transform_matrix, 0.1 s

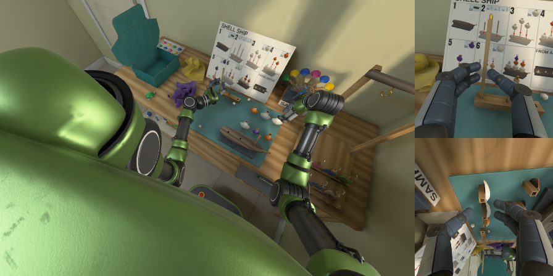R 650 -43 885, 2 32 -95, -100 -1 -3, 35, tips 0 -27 145, 12 25 146, -12 25 147. L 666 328 877, 99 11 -5, 11 -99 0, 11, tips 0 15 146, 12 -14 147, -12 -13 147. Base. Camera 86 35 1492, 37 24 -90, 55 -84 0
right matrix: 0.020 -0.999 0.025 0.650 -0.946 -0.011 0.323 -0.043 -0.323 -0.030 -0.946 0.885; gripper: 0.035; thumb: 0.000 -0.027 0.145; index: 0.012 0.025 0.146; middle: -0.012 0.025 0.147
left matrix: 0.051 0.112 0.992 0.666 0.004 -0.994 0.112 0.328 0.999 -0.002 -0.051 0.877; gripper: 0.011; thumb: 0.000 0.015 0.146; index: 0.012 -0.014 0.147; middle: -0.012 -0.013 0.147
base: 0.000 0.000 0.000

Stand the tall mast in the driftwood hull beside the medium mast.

right matrix: 0.020 -0.999 0.025 0.650 -0.946 -0.011 0.324 -0.044 -0.323 -0.030 -0.946 0.885; index: 0.012 0.026 0.146; middle: -0.012 0.026 0.147
left gripper: 0.002; thumb: 0.000 0.009 0.146; index: 0.012 -0.009 0.147; middle: -0.012 -0.008 0.147
